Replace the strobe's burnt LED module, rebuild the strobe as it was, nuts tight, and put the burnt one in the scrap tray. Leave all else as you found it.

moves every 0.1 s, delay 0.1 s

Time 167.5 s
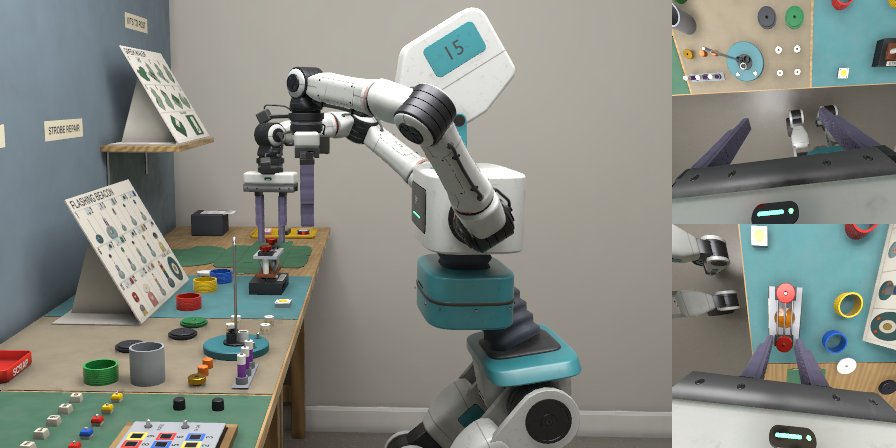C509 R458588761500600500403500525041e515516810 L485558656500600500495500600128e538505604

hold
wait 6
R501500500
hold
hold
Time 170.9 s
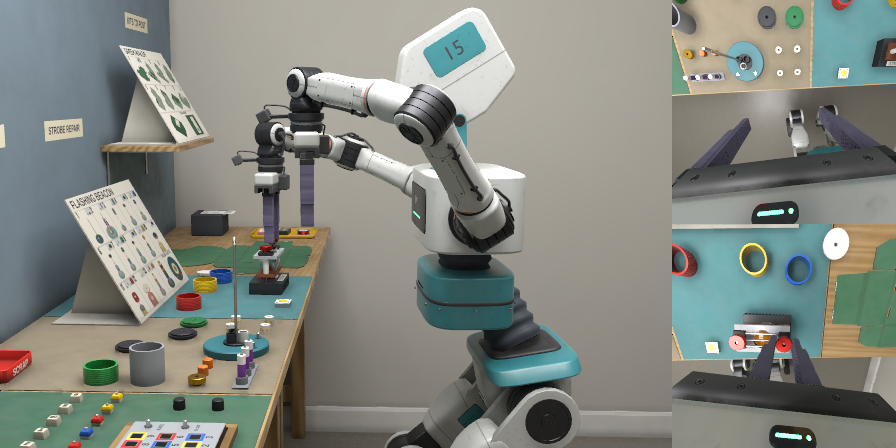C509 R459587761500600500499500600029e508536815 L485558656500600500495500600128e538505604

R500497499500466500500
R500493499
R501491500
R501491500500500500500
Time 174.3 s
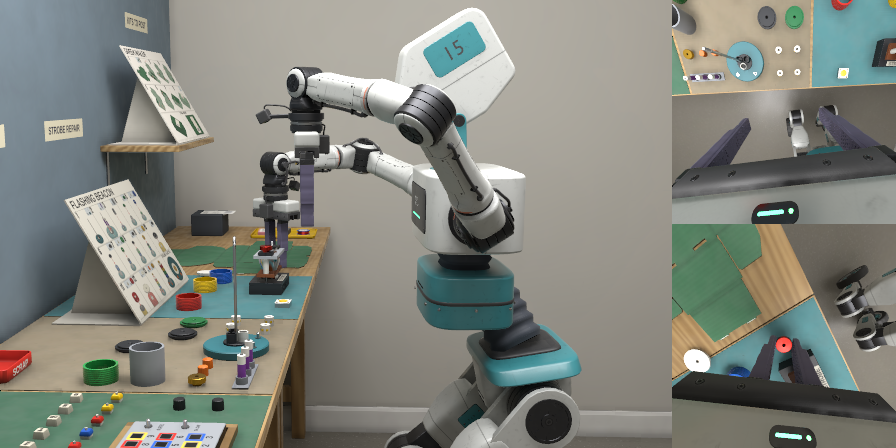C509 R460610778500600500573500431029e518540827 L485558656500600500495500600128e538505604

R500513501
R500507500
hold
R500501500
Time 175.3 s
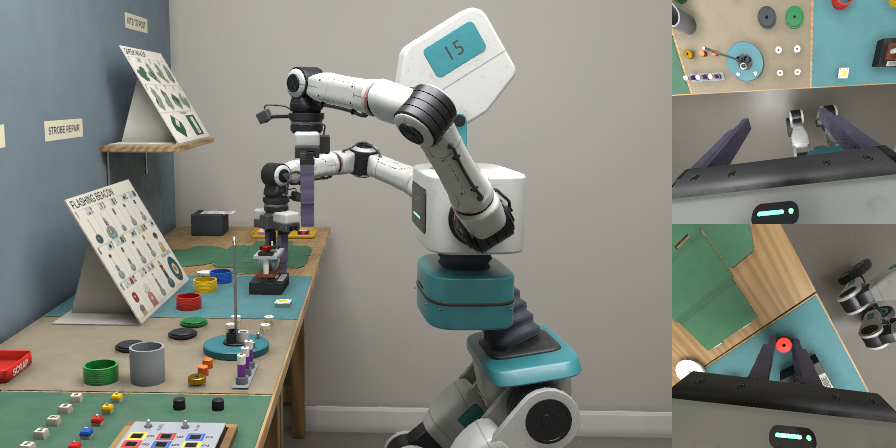C509 R460614779500600500572500431040e518541827 L485558656500600500495500600128e538505604

hold
R500498500
R500489500
R500478500
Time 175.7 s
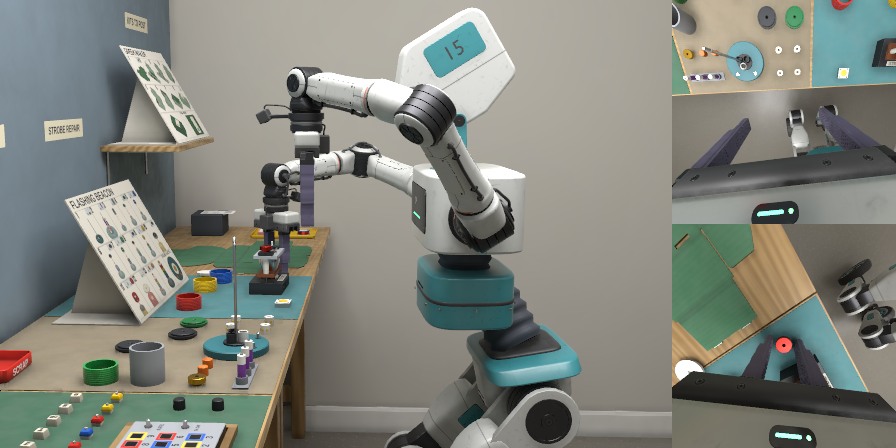C509 R460613779500600500572500431041e518541827 L485558656500600500495500600128e538505604

R500465499500502500500
R499455498500503500500
R500451497500504500500e501480493
R500453497500504500500e500479491
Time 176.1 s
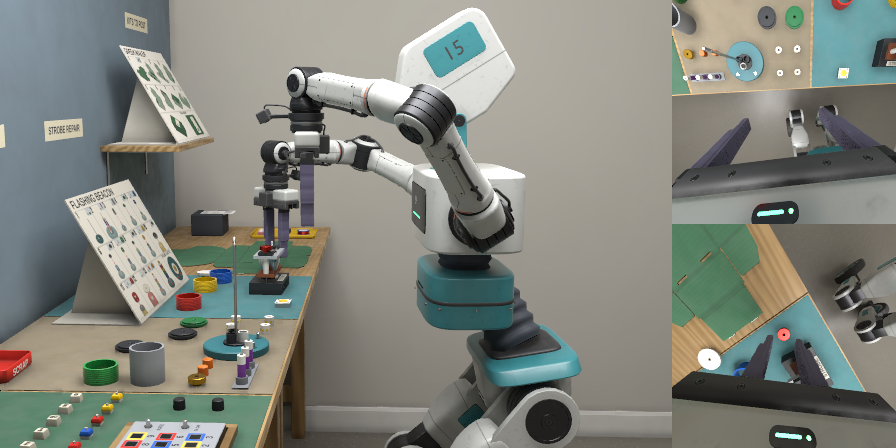C509 R460597778499600500570500428041e518537826 L485558656500600500495500600128e538505604

R500464495500504500500
R499477491500506499500
R499487490500516499500
R499491488500527500500
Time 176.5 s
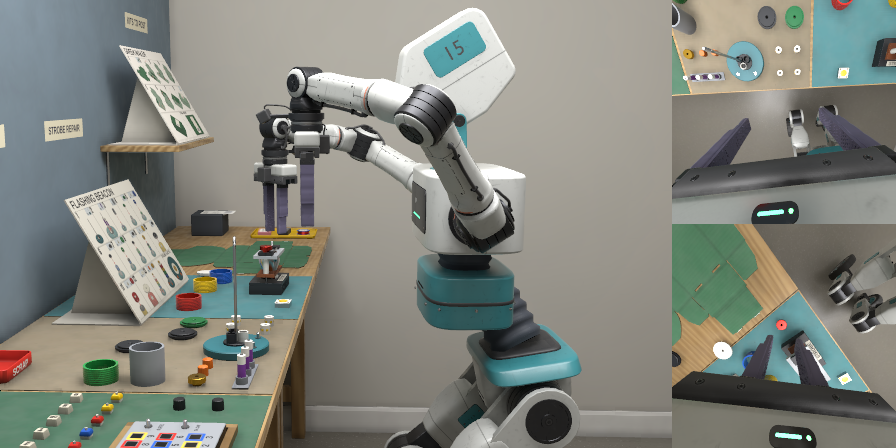C509 R460583775500600500562500422041e518529822 L485558656500600500495500600128e538505604

R498494483500539500500
R497496477500549500500e493486484
R497497473500553500500e493484482
R498498472500553500500e493485481
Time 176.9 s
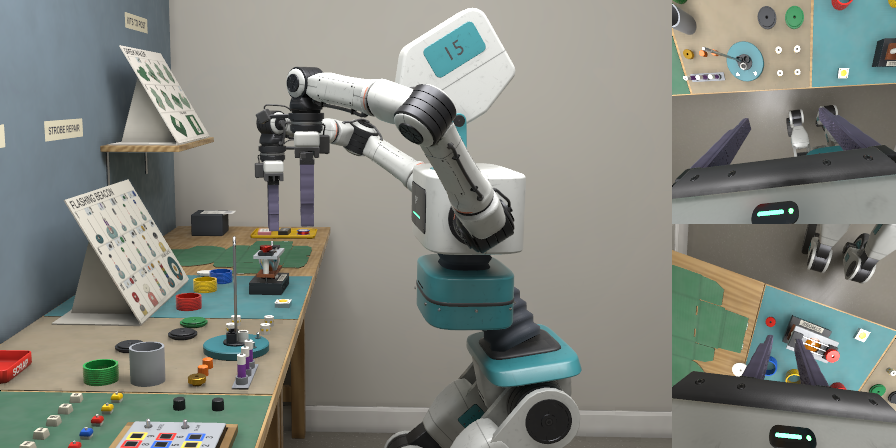C509 R459580765500600500493500400041e514523815 L485558656500600500495500600128e538505604

R498498472500553500500
R497498472500554500500
R497498472500554500500
R498498473500553500500
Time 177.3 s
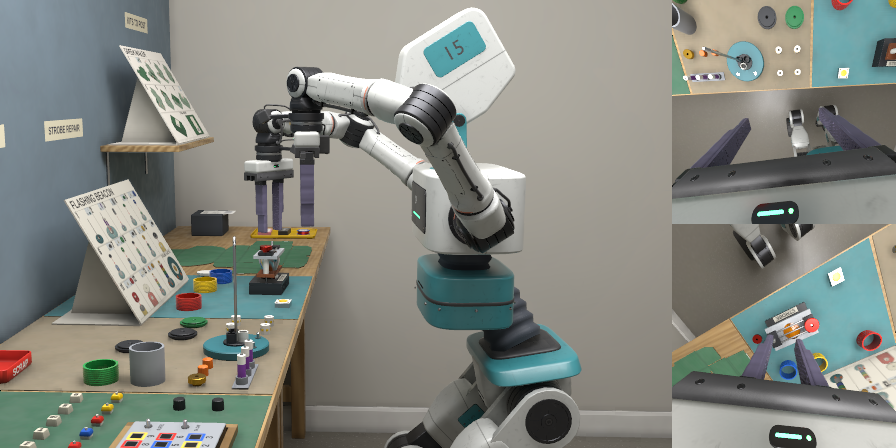C509 R458580754500600500429500429041e512519808 L485558656500600500495500600128e538505604

R497497473500552501500e496485475
R498498475500549500500e498485475
R498498480500538500500
R499499487500526500500
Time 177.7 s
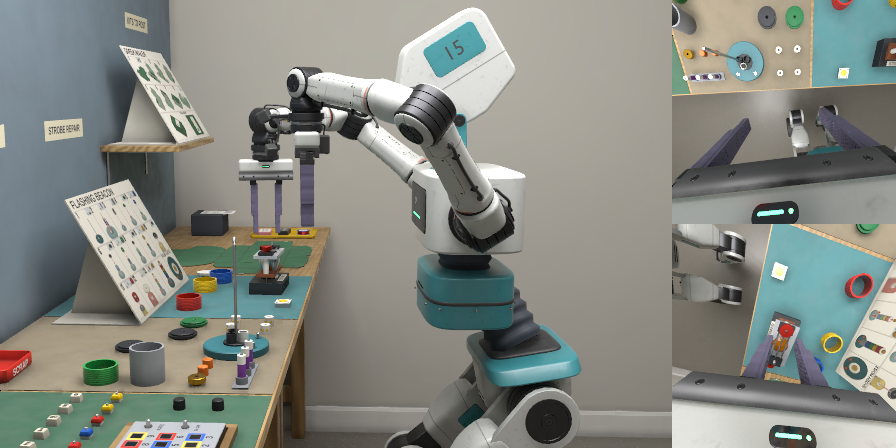C509 R457579743500600501400500497041e510512797 L485558656500600500495500600128e538505604

R499500493500513500500
hold
hold
hold
R501510500
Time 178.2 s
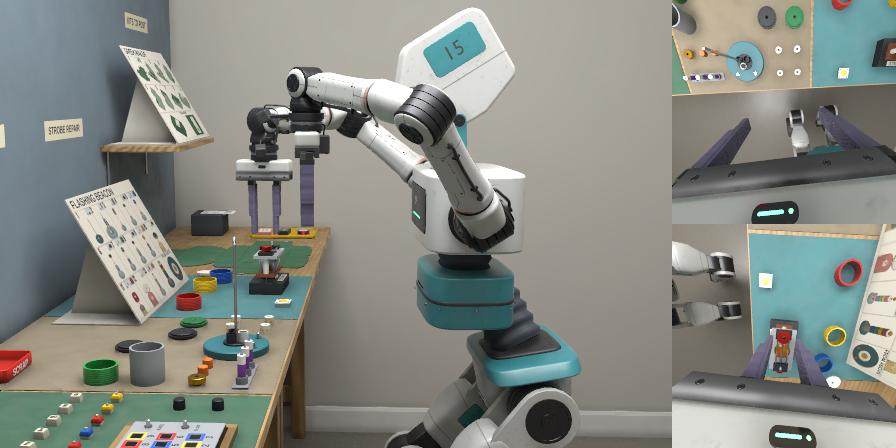C509 R457578740500600501401500514041e509511793 L485558656500600500495500600128e538505604

R501520500499500500500
R500523501
R499520501
R500512500
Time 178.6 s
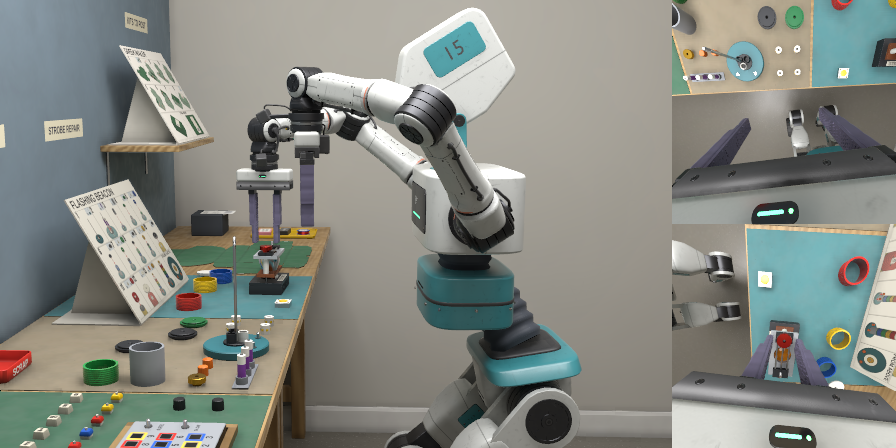C509 R457585740500600500401500514041e508513795 L485558656500600500495500600128e538505604

hold
R500501500
R500500500500500500460
R500500500
hold
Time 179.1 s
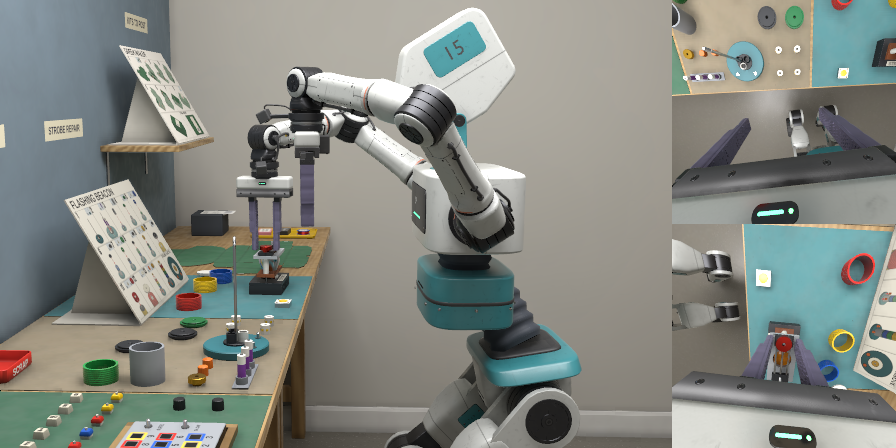C509 R457589740500600500401500514041e508514795 L485558656500600500495500600128e538505604

hold
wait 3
R500503500
R500505500500498500500
R500505500500488500500
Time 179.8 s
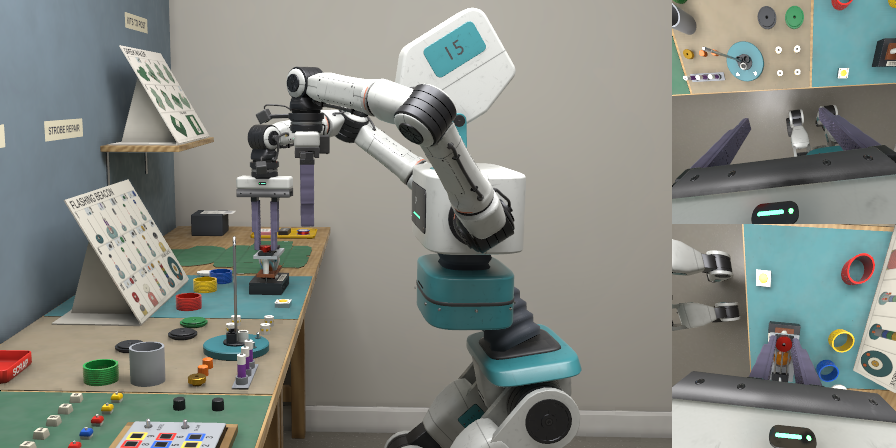C509 R457588740500600500401500514029e508514795 L485558656500600500495500600128e538505604

R500505500500477500500
R500505500500472500500
R500505500500473500500
R500505500500483500500
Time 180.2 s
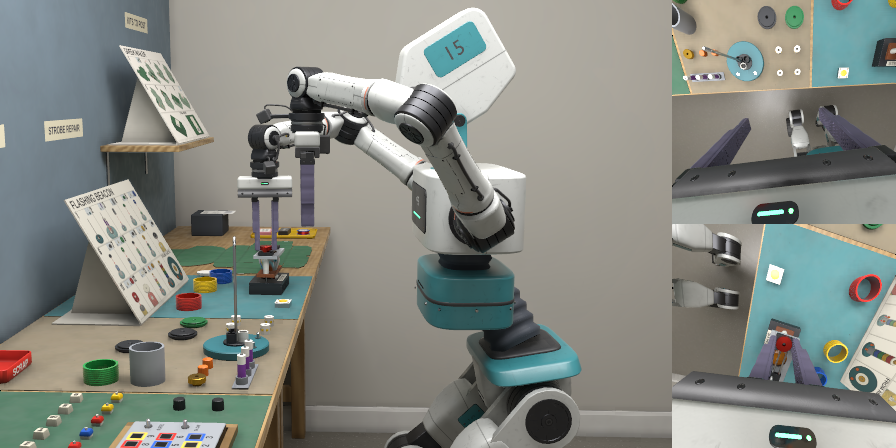C509 R457588740500600500401500487029e507516796 L485558656500600500495500600128e538505604

hold
hold
R500505500500477500500
R500505500500454500500
